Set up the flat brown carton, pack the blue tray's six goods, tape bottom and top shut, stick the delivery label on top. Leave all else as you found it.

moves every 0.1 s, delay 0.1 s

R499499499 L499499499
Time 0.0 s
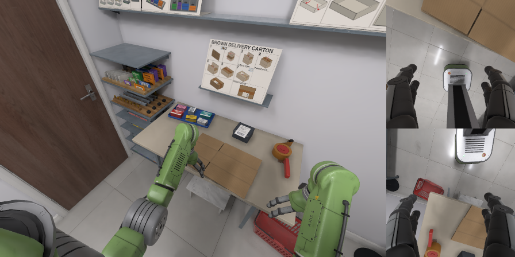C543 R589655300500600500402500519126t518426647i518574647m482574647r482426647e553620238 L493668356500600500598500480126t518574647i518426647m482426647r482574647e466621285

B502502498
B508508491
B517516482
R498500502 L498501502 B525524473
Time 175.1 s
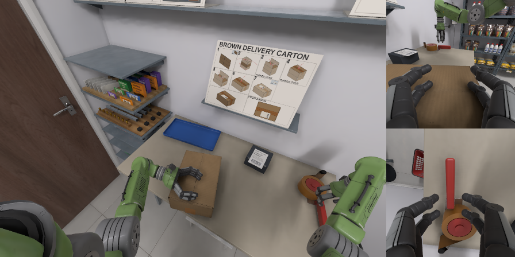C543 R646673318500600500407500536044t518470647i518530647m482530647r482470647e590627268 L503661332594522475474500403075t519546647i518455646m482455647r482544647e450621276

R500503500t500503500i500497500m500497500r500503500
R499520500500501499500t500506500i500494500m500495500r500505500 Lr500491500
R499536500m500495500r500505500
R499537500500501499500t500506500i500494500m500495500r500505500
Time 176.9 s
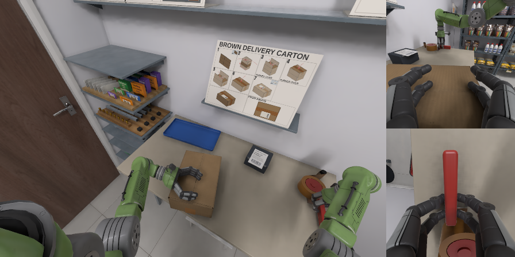C543 R645687317501600500407501538015t518485646i518517647m482516646r482485646e588630266 L503661332594522475474500403075t519546647i518455646m482455647r482545647e449621276

R496467504502501501500e501497503 Lr500494500
R487459511505502504500e502494503 Lm500496500
R475456519508503507500e501493504
R461461528510504511500e496492504 Le500502501
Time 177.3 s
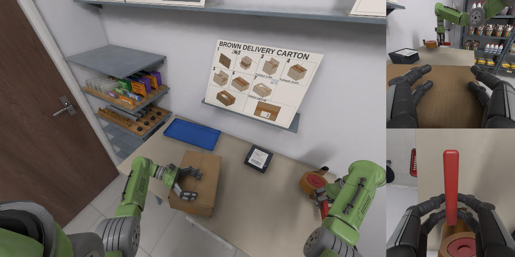C543 R642675320497600503408496540015t518486646i518517647m482517646r482485646e588629268 L502661332594522475474500403075t519546647i518455646m482455647r482545646e449621276

R451468533512505514500
R445474535512506517500 Lm500495500
R442478535511506519500 Lr500494500
R441479535510506521500m500465480
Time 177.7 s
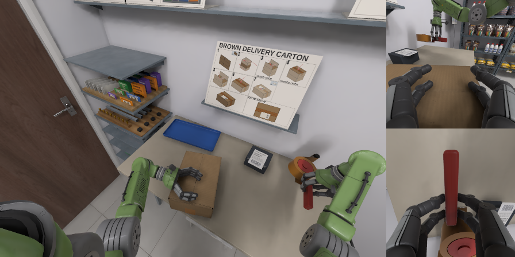C543 R621664334479596518415473544015t518486646i518517647m482516646r482485646e584627269 L503662332594522475474500403075t519546647i518455646m482455647r482545646e450622276

R441480534509506522500
R441479533507506522500
R440477532506505523500 Lr500495501
R439475530504505524500 Lm500494500
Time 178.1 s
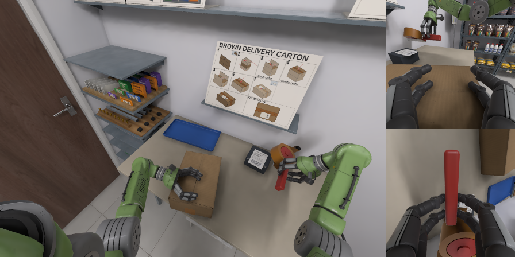C543 R597656348454584530431445547015t519486646i518517647m482516646r482485646e580625272 L503662332594522475474500403075t519546647i518455646m482455647r482545646e450622276

R439473527503505525500
R439471523501505525500
R439469521498504526500 Lr500495500
R440468518495504526500
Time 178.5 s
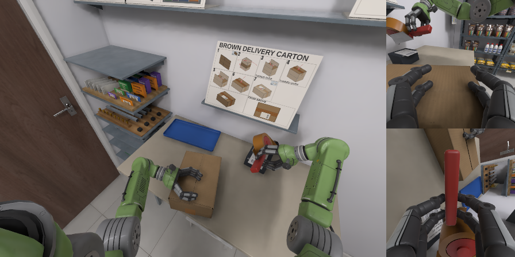C543 R571645359431564535457426551015t519486646i518517647m482516646r482484646e575624274 L503662332594522474474500404075t519546647i518455646m482455647r482545647e450622276

R441468517493503526500
R444469515491503525500 Lm500494500r500496500
R447470515489503524500
R451472515486502524500
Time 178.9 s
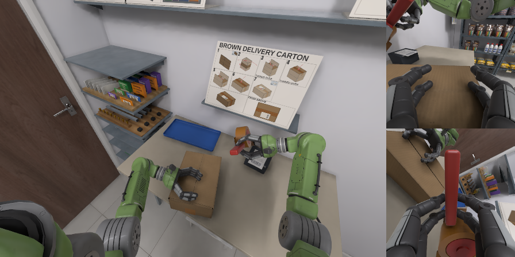C543 R547632366414540532487423562015t519486646i518517647m482516646r482484646e569623278 L503662332594522474474500403075t519546647i518455646m482455647r482545647e450622275

R453473515485502523500
R454474514484501522500 Lm500493499
R455474514483501521500
R455473514483501521500
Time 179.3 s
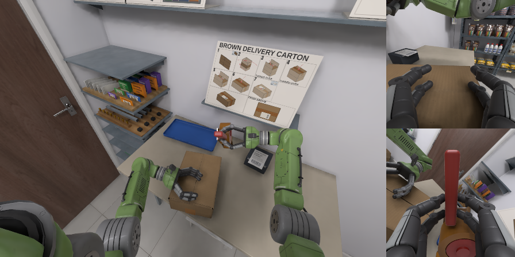C543 R528621371405518527511440579015t519486646i518517647m482516646r482484646e564621283 L503662331594521475474500403075t519546647i518455646m482455647r482545647e450622275

R458475512484501520500 Lm500493500r500497500
R472484508491501513500
R489493503497501506500t500524489r500534480
hold
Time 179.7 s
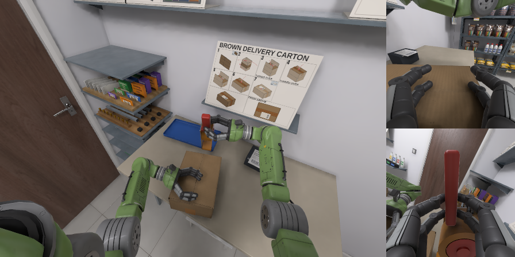C543 R514614376403502526523459588015t519486646i518517647m482516646r482484646e560620284 L503662331594521474474500403075t519546647i518455646m482455646r482545647e450622275

hold
hold
Lr500498500
hold
R499498499
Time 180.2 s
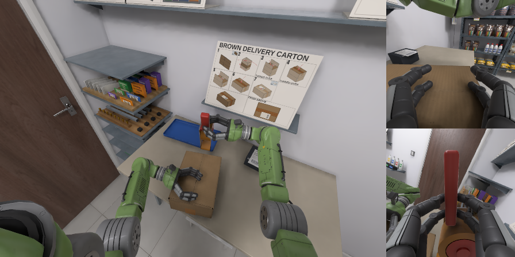C543 R514613376403501526524459588015t519485647i518517647m482516646r482484646e560620284 L503662331594521475474500403075t519546647i518455646m482455646r482545646e450622275

hold
hold
hold
R501513505498500501500
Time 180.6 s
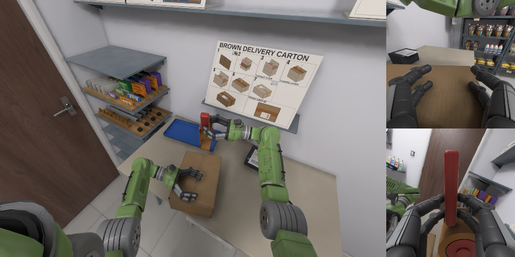C543 R514613376403501526524459588015t519485647i518517647m482516646r482484646e560620284 L503662331594521475474500403075t519546647i518455646m482455646r482545646e450622275

R500527510495500502500
R500535512493500502500 Lm500493500
R500532512492500502500 Lr500499500
R501526508489500502500 Lr500499501
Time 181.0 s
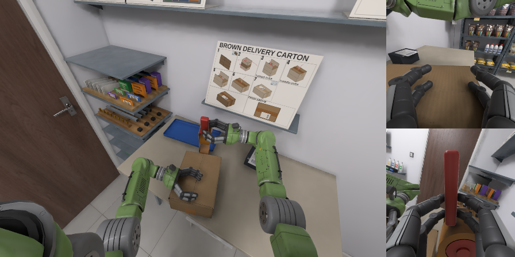C543 R514626380403500526524469592015t519485647i518517647m482516646r482484646e560619289 L503662331594521475474500403075t519546647i518455646m482455647r482545646e450622275

R501517504486500503500 Lm500492500
R500507501484501504500
R500501500483501504500
R500496500487500503500t501525487m500463479r500531482
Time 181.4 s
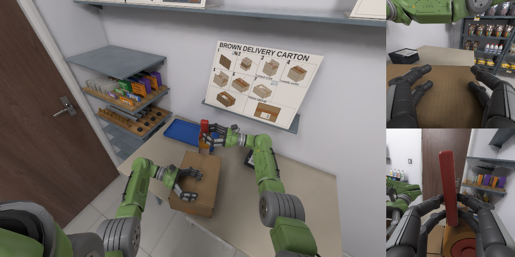C543 R514630381403500526526490596015t517484647i518516647m482520647r482488645e560618290 L503662331594521475474500403075t519546647i518455646m482455647r482546647e450622275

R501494501492500502500r500528484
R500487500 Lm500491500
R500478499
R499473498
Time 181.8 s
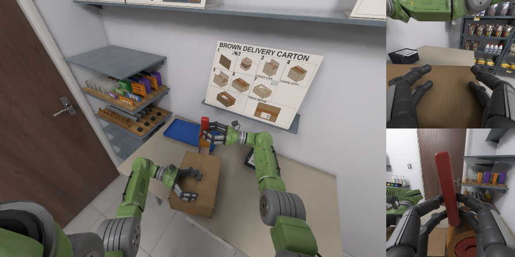C543 R514625382403500526526494596015t517484647i518515647m482520647r482489645e560617290 L503662331594521474474500403075t519546647i518455646m482455647r482545647e450622275

R500473499 Lr500498500
R501478502 Lr500499500
R501483504t502526487i500464479m500460478r500526485
R500491500501500500500
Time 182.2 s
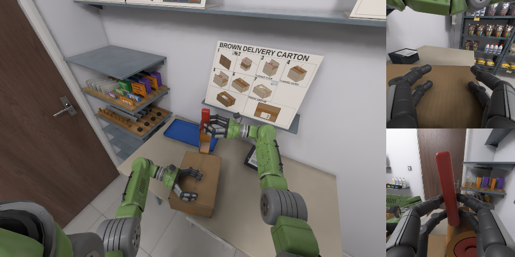C543 R515616383403500526526495596015t517484647i518516647m482519646r482488645e561614291 L503662331594521475474500403075t519546647i518455646m482454647r482545647e450622275

R499496496505500499500
R499500495507500498500m500461478r500529484
R499500493508500498500
R494501477507500498500
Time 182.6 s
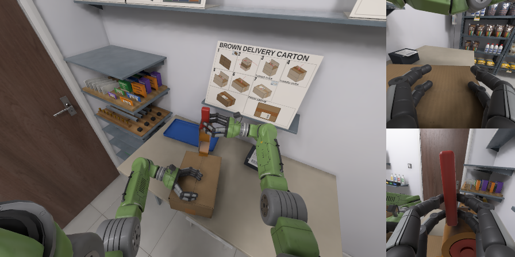C543 R514615382403500526526485595015t518484647i518516647m482517646r482485646e560616290 L503662331594521475474500403075t519546647i518455646m482454647r482545647e450622275

R489501458506500498500m500464479r500532483 Lm500492499
R486501446505500499500
R486501444504499499500i500465480r500529484
R486503445503499499500i500464479m500462478r500530483
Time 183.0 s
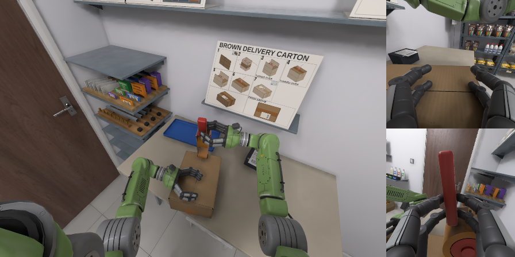C543 R509615362404501527526475593015t518484647i518515647m482518646r482486646e556628271 L503662332594521474474500403075t519546647i518455646m482453646r482544647e450622276

R487503451504499499500 L500504499
R491503469 L500496499m500495500r500501500
L497488502
L487486514m500499500
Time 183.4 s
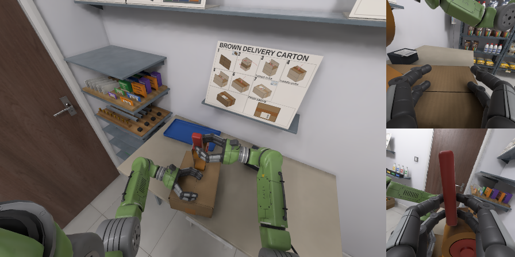C543 R505615349404501527526470592015t518484647i518515647m482517646r482486646e554632258 L502660331594522474474500404075t519546647i518455646m482448646r482544647e450621275

R500502500 L475491526m500505500r500501500
Re499500501 L466498532m500506500e486498536
Re500499501 L465505531m500505500e484503536
L477513519
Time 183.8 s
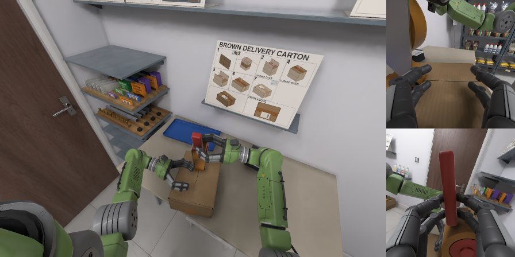C543 R505614348404500526525471592015t518484647i518515647m482517646r482486646e553631257 L490658343594522474473500404075t519546647i518455646m482453646r482545647e445619287

L491516507
L500513499m500501500
Re500499501 Le501508498
hold
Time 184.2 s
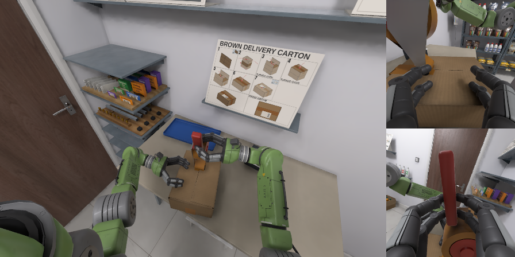C543 R505614349404501526525470592015t518484647i518515647m482517646r482486646e553630258 L488660346594521474474500403075t519546647i518455646m482454646r482546646e443620292

hold
R495503482503500499500
R490505461506500498500
R487505450508500498500 Lr500497500
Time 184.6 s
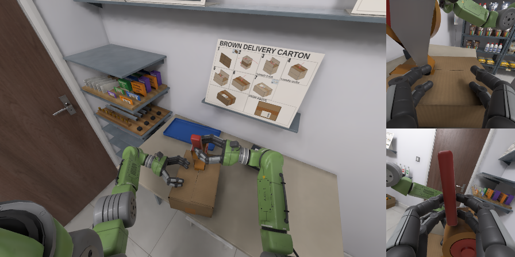C543 R503614341404501527525465591015t518484647i518515646m482517646r482486646e552632250 L488660346594521474474500403075t519546647i518455646m482456646r482548646e443620291

R487506450508499498500 Lm500498501
R487506451508499498500 Lr500497501
R487507452508499498500
R487508452508499498500
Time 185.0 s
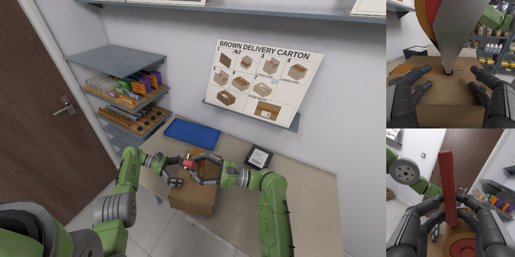C543 R498616321404501527524453585015t518484647i518515646m482517646r482486646e549634231 L488660347594521475474500403075t519546647i518455646m482454647r482546647e444620292

R487508452508499498500
R487509452508499498500
R487509452509499498500 Lr500497500
R488510452509499498500i499465480m499463479r499531483
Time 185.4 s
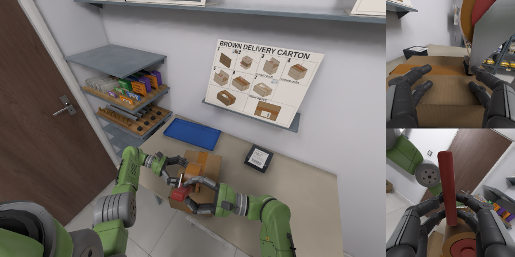C543 R492620302404501527521441578015t518484647i518515646m482517646r482486646e548633209 L488660347594521475474500403075t519546647i518455646m482454647r482546647e444620292

R488510453509499498500
R489511459510499498500
R491510466512499497500
R493506474514499497500
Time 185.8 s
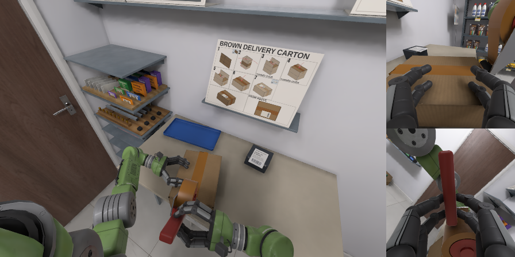C543 R488624284404501527518428567015t518484647i518515647m482516646r482485646e550627191 L488660347594521475474500403075t519546647i518455646m482454647r482545647e444620292

R495502480514499497500t501527486i499464479m499465479r499532481
R496508484512499497500i499465480m499468481r499535480 Lm500501499
R496519485509499498500
R496525486508499498500
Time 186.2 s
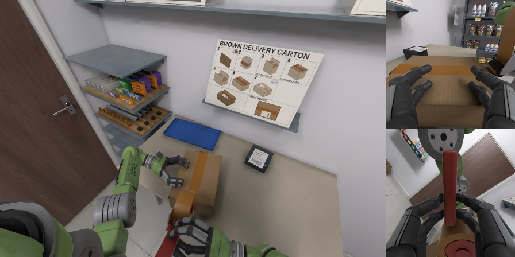C543 R485628276404501526514418555015t519484647i518515646m482514645r482483646e554625183 L488660347594521475474500403075t519546647i518455646m482454646r482546646e444620292

R497526488508500498500 Lm500501500
R498523494507500498500
R500519501506500498500
R502509508506500498500
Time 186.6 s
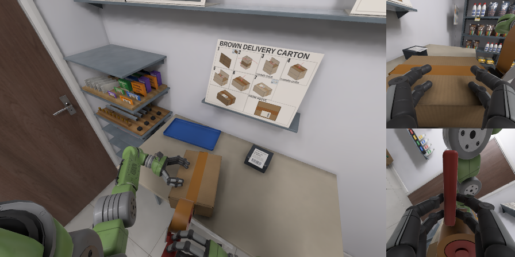C543 R484638273404501526512413547015t519484647i518515646m482514645r482483646e557625182 L488660347594521474474500404075t519546647i518455646m482454646r482546646e444620292

R503500512505500498500 Lr500497501
R503494512504500499500
R503494510504500499500 Lm500502501
R502496506
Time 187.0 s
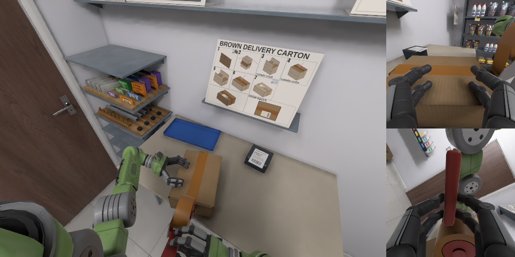C543 R486638277403501526511411544015t520485646i518517647m482513645r482481646e554628185 L488660347594521474474500404075t519546647i518455646m482454646r482545647e444620292

Rt499525487m500471482
hold
hold
R501505502 Lr500498500
R501512502
